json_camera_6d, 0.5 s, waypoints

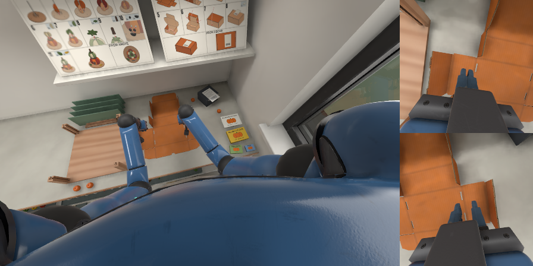R -87 -72 857, -9 12 99, 97 -21 11, 26. L -355 -25 837, -8 12 99, 97 -21 11, 5. Base. Camera 830, 0 -45 -89
{"right": {"position": [-0.087, -0.072, 0.857], "rotation": [-0.217, -0.971, 0.102, 0.972, -0.205, 0.115], "gripper": 0.026}, "left": {"position": [-0.355, -0.025, 0.837], "rotation": [-0.223, -0.970, 0.100, 0.972, -0.212, 0.105], "gripper": 0.005}, "base": [0.000, 0.000, 0.000]}

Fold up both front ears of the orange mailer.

{"right": {"position": [-0.011, 0.027, 0.857], "rotation": [-0.229, -0.920, 0.317, 0.972, -0.200, 0.121], "gripper": 0.000}, "left": {"position": [-0.373, 0.096, 0.826], "rotation": [-0.237, -0.920, 0.313, 0.971, -0.218, 0.094], "gripper": 0.000}, "base": [0.000, 0.000, 0.000]}
